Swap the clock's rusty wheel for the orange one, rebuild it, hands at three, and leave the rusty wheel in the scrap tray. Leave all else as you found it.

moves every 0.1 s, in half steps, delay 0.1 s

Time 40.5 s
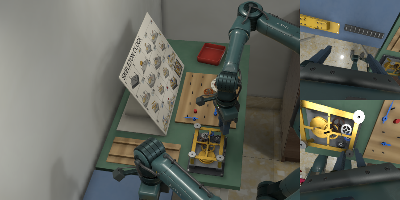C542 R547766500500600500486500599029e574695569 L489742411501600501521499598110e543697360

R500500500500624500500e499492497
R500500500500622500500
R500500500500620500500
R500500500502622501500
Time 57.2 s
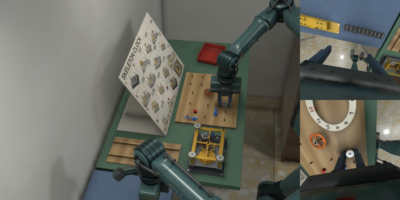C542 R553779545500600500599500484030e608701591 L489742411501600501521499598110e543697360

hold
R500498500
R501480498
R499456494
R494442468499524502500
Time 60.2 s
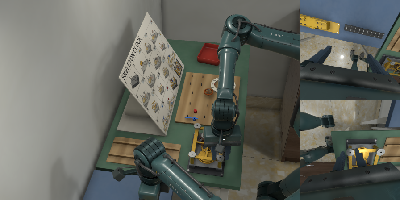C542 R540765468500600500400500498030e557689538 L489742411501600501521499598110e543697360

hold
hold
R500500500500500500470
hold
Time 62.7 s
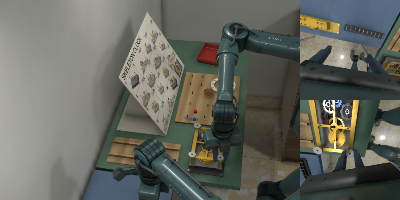C542 R540766468499600500597500525022e557696540 L489742411501600501521499598110e543697360

R501500503501378498500
R501500503501378498500
R501500503501378498500
R499500502501378498500
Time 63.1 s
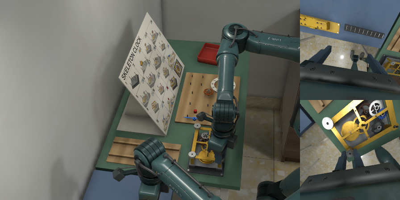C542 R540766468499600500531500595022e557698540 L489742411501600501521499598110e543697360

R499500502501378498500
R499500502500378500500e500500500
R499500502500376500500
R500500500500376500500
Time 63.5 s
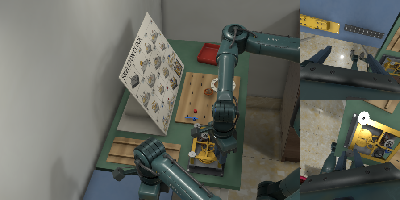C542 R540766468500600500444500583022e557699541 L489742411501600501521499598110e543697360

R500500500500386500500
R500500500500428500500
hold
hold
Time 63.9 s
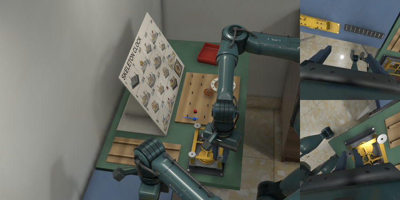C542 R540766468499600500409500542022e557699541 L489742411501600501521499598110e543697360

hold
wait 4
R500500500500530500510
R500500500500564500507
R500500500500594500500
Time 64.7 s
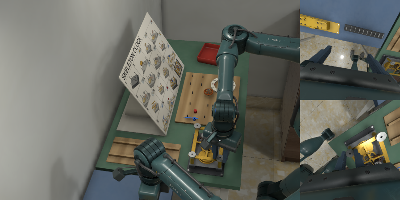C542 R540766468500600500417500555028e557699541 L489742411501600501521499598110e543697360

R500500500500612500500e499492497
R500500500500620500500
R500500500500622500500
R500500500500622500500
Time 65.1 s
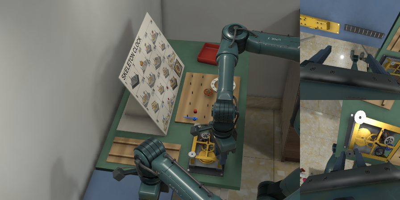C542 R540766468500600500494500600029e557698541 L489742411501600501521499598110e543696360

R500500500500622500500
R500500500500622500500e501488498
R500500500500622500500
R498498499502622501500
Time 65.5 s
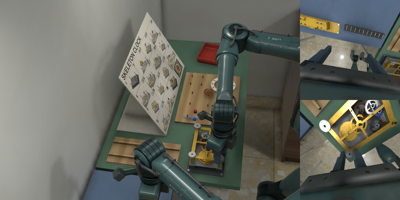C542 R540766468500600500567500574029e557697540 L489742411501600501521499598110e543697360

R500498500502622501500
R500500500502622501500
R500500500499622502500
R500500500499622502500
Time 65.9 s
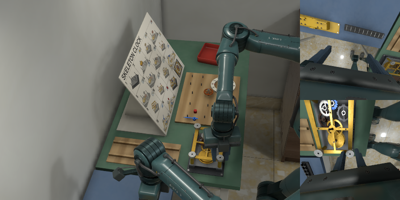C542 R540766468500600501600500494029e557696540 L489742411501600501521499598110e543697360

R500500500500622500500
R500500500500622500500
R500500500500622500500
R500500500500622500500e500484496
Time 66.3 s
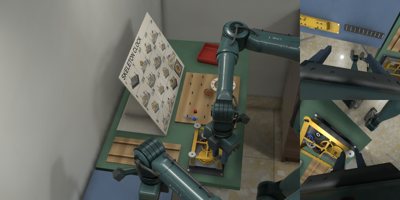C542 R540766468500600500548500412029e557695540 L489742411501600501521499598110e543697360

R500500500502622501500
R500500500502622501500
R500500500500622500500
R500500500500622500500
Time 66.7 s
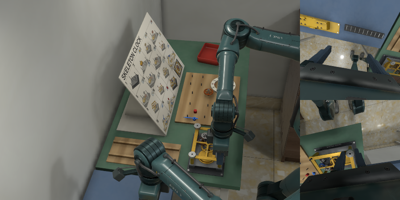C542 R540766468500600500462500408029e557692539 L489742411501600501521499598110e543697360

R500500500500624500500
R500500500500622500500
R500500500500614500500
R500500500502572501500
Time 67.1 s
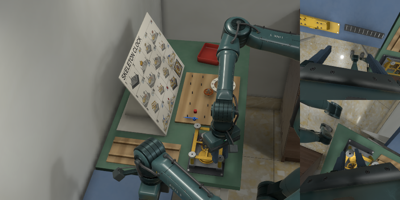C542 R540766468500600499405500470029e557690539 L489742411501600501521499598110e543697360

R500500500502528501500
hold
hold
R500500500498468499471
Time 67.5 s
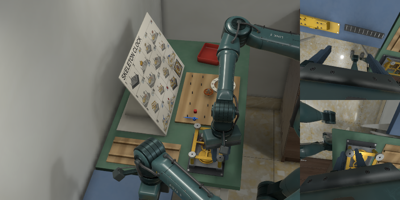C542 R540766468500600500402500482029e557690538 L489742411501600501521499598110e543697360

R500500500498434499500
R500500500500406500500
R500500500500388500500
R500500500500380500500
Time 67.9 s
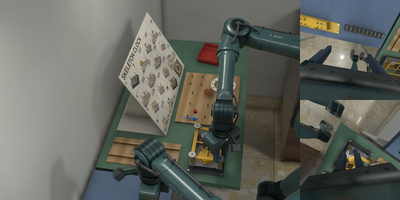C542 R540766468500600500424500435022e557691539 L489742411501600501521499598110e543697360

R500500500500378500500e500502500
R500500500500378500500
R500500500500378500500
R500500500500378500500
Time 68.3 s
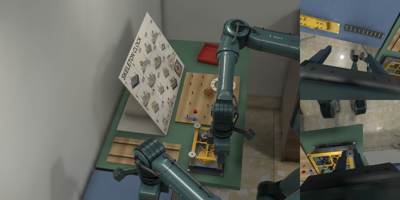C542 R540766468500600500514500401022e557693539 L489742411501600501521499598110e543697360

R500500500500378500500
R500500500501378498500
R500500500501378498500
R500500500500378500500
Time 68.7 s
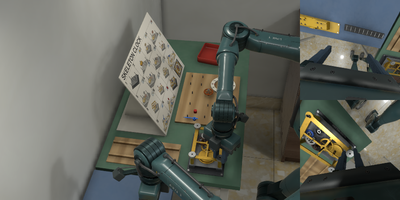C542 R540766468500600501586500449022e557696540 L489742411501600501521499598110e543697360

R500500500498378499500
R500500500498378499500e501500503
R500500500499378497500
R500500500501378498500
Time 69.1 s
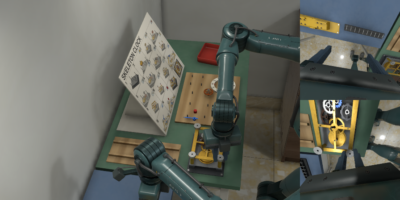C542 R540766468500600500593500536022e557696540 L489742411501600501521499598110e543697360

R499500502500378500500
R499500502500378500500
R499500502501378498500
R500500500501376498500
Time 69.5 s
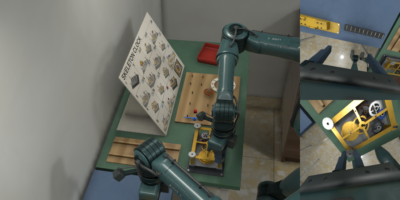C542 R540766468499600500541500591022e557697540 L489742411501600501521499598110e543697360

R500500500500378500500
R500500500500378500500
R500500500500378500500
R500500500501378498500e500498500
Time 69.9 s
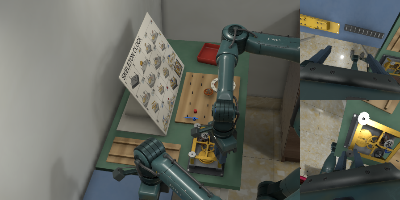C542 R540765468499600500444500583022e557699541 L489742411501600501521499598110e543697360

R500500500501386498500
R500500500500426500500
hold
R500500500500496500500
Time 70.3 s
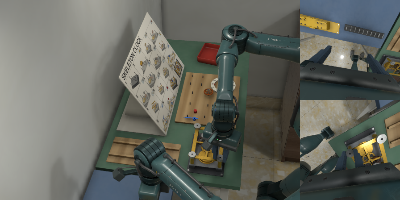C542 R540765468500600500409500542022e557699541 L489742411501600501521499598110e543697360

hold
R500500500500506500510
R500500500500532500507
R500500500500562500500
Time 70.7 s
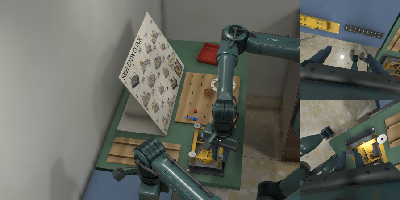C542 R540765468500600500414500550029e557699541 L489742411501600501521499598110e543697360

R500500500500592500500
R500500500500612500500
R500500500500620500500e499494497
R500500500500622500500
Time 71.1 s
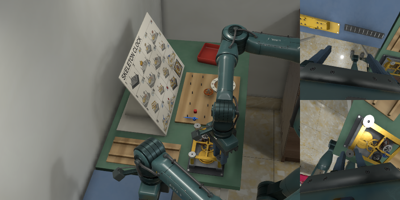C542 R540765468500600500472500596029e557699541 L489742411501600501521499598110e543697360

R500500500500622500500
R500502500502622501500
R500500500502622501500e501488498
R500500500499620502500
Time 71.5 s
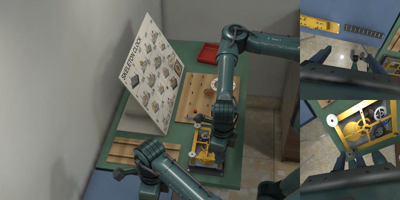C542 R540766468500600501549499587029e557698540 L489742411501600501521499598110e543697360

R500498500499622502500
R500498500500622500500
R500500500500622500500
R500502500500622500500
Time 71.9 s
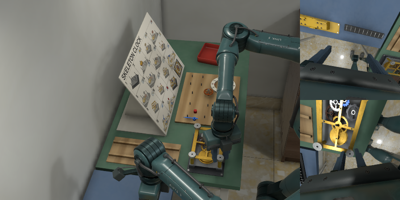C542 R540765468500600500600500506029e557696540 L489742411501600501521499598110e543697360

R500500500502622501500
R500500500502622501500
R500500500500622500500
R500500500500622500500e499490497
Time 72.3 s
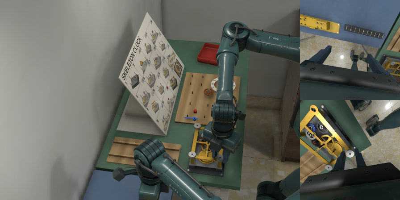C542 R540766468500600501575500433029e557695540 L489742411501600501521499598110e543697360

R500500500500622500500
R501500498500622500500
R500502500502622501500
R500500500502622501500
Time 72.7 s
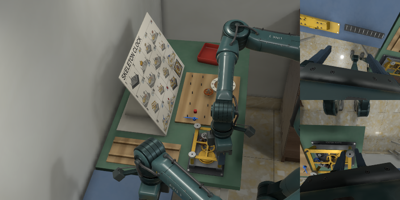C542 R540766468501600500494500400029e557694539 L489742411501600501521499598110e543697360

R500498500499624502500e502484497
R500498500499624502500
R499500502500622500500
R500500500500612500500
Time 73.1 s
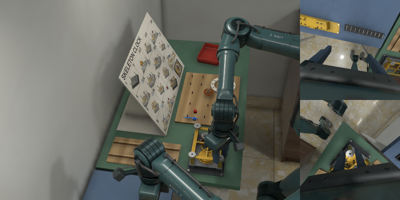C542 R540766468500600499418499443029e557691539 L489742411501600501521499598110e543697360

R500500500500572500500
hold
hold
hold
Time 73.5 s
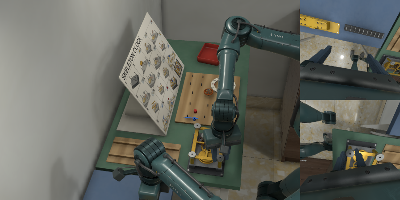C542 R540766468500600499402500482029e557690539 L489742411501600501521499598110e543697360

R500500500500468500471
R500500500500434500500
R500500500501406498500
R500500500501388498500
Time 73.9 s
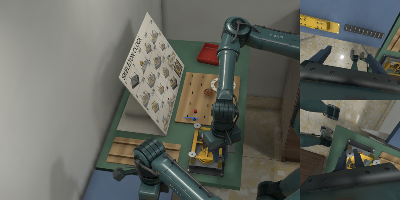C542 R540766468500600499412500452022e557691539 L489742411501600501521499598110e543697360

R500500500500380500500
R500500500500380500500
R500500500500378500500e500502500
R500500500500378500500
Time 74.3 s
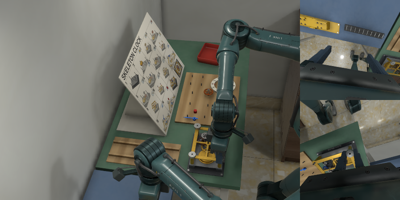C542 R540765468500600500480500402022e557693539 L489742411501600501521499598110e543697360

R500500500500378500500
R500500500501378498500
R500500500501378498500
R500500500499376497500
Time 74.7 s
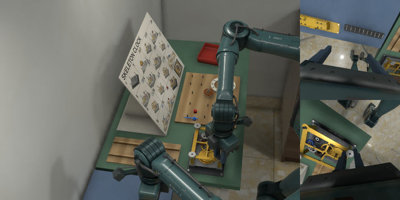C542 R540765468500600501572500431022e557695539 L489742411501600501521499598110e543697360

R500500500498378499500
R500500500498378499500
R500500500498376499500
R500500500500376500500e500500500
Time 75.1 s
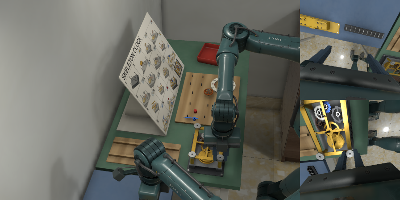C542 R540765468500600500600500502022e557696540 L489742411501600501521499598110e543697360

R500500500501378498500
R500500500501378498500
R500500500501378498500
R500500500501378498500
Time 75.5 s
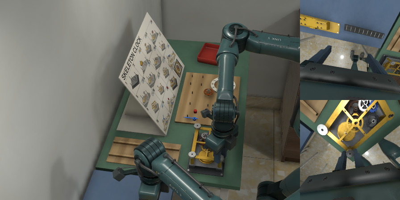C542 R540765468499600500551500586022e557698540 L489742411501600501521499598110e543697360

R500500500501378498500
R500500500501378498500
R500500500501378498500e500498500
R500500500501378498500
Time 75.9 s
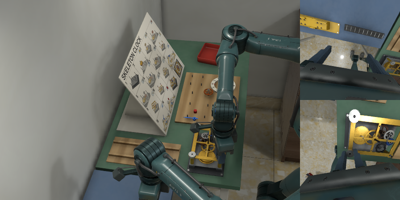C542 R540765468499600500475500597022e557699541 L489742411501600501521499598110e543697360

R500500500500376500500
R500500500498386499500
R500500500500428500500
R500500500500472500500
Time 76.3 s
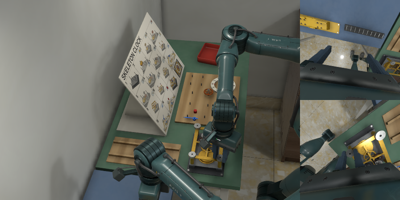C542 R540765468499600500410500544022e557699541 L489742411501600501521499598110e543697360

hold
hold
R500500500500532500510
R500500500500566500507
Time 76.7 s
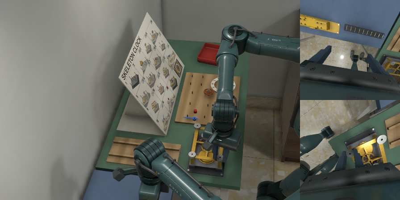C542 R540765468500600500413500549022e557699541 L489742411501600501521499598110e543697360

R500500500500594500500
R500500500500612500500e499494497
R500500500500620500500
R500500500500622500500
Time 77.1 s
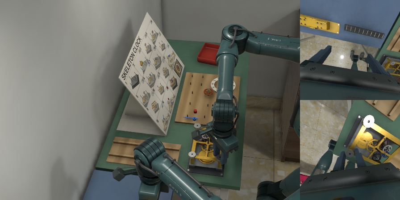C542 R540765468500600500472500596029e557698541 L489742411501600501521499598110e543697360

R500502500500622500500
R500500500500622500500e501488498
R500500500502622501500
R500498500502622501500
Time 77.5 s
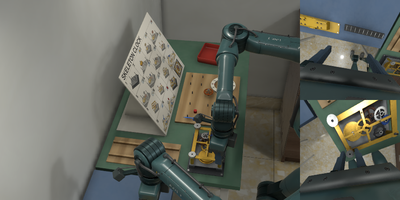C542 R540765468500600500558500582029e557697540 L489742411501600501521499598110e543697360

R500500500500622500500
R500500500499622502500
R500500500499622502500
R500500500500622500500
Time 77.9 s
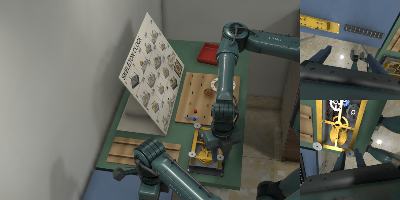C542 R540765468500600500600500506029e557696540 L489742411501600501521499598110e543697360

R500500500500622500500
R500500500502622501500
R500500500502622501500
R500500500500622500500
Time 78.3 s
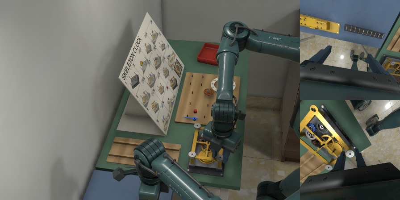C542 R540765468500600500575500433029e557695540 L489742411501600501521499598110e543697360

R500500500500622500500
R500500500500622500500e501484498
R500500500500622500500
R500500500502622501500
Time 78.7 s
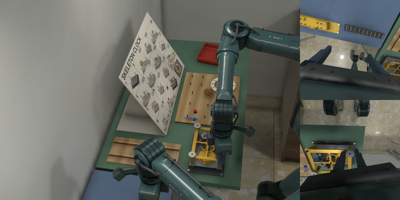C542 R540765468500600500483500401029e557693539 L489742411501600501521499598110e543697360

R500500500502622501500
R500500500500622500500
R500500500500622500500
R500500500500614500500
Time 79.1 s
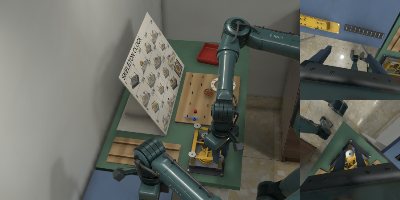C542 R540766468500600500418500442029e557691539 L489742411501600501521499598110e543697360

R500500500502572501500
R500500500500528500500
R500500500500504500500
hold
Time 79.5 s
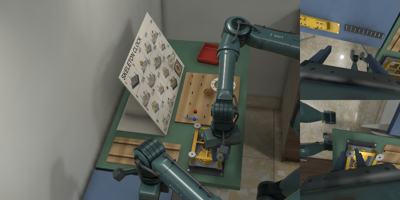C542 R540765468500600500402500483029e557690539 L489742411501600501521499598110e543697360

R500500500500492500471
R500500500500460500500
R500500500500422500500
R500500500500396500500
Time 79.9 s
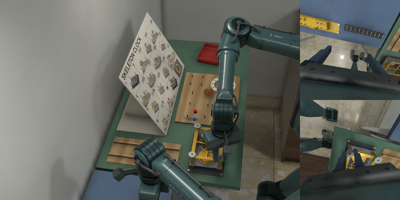C542 R540765468500600500407500463022e557690539 L489742411501600501521499598110e543697360

R500500500500384500500
R500500500500378500500
R500500500498378499500
R500500500498376499500e501502503
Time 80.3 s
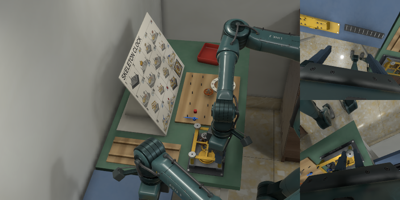C542 R540765468500600500477500403022e557694539 L489742411501600501521499598110e543697360

R500500500500378500500
R500500500500378500500
R500500500500376500500
R500500500500378500500
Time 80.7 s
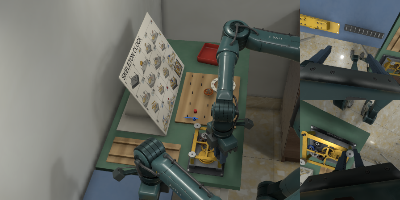C542 R540765468500600500553500415022e557694540 L489742411501600501521499598110e543697360

R500500500501378498500
R500500500501378498500
R500500500498378499500
R500500500498378499500
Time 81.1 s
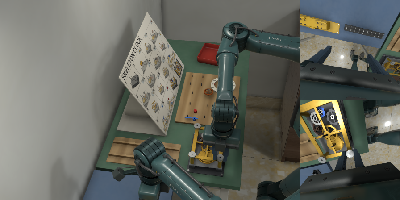C542 R540765468500600500600500499022e557697540 L489742411501600501521499598110e543697360

R500500500500378500500e500500500
R500500500501378498500
R500500500501378498500
R500500500500378500500
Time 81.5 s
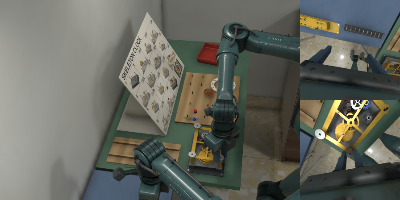C542 R540765468500600500571500570022e557697540 L489742411501600501521499598110e543697360

R500500500501378498500
R500500500501378498500
R500500500501378498500
R500498500500376500500
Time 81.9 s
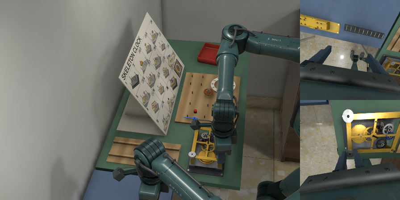C542 R540765468499600500479500598022e557699540 L489742411501600501521499598110e543697360

R500496500498376499500e500498500
R500496500501378498500
R500494500500386500500
R500494500500428500500
